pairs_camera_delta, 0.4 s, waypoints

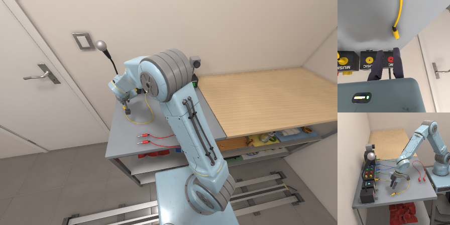R -272 -61 685, -29 30 91, -79 47 -41, 22. Camera 535, 0 -66 -75

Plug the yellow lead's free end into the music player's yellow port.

position x=-11 y=+18 z=+3 rotation rx=+0.0 ry=-1.7 rz=-1.5
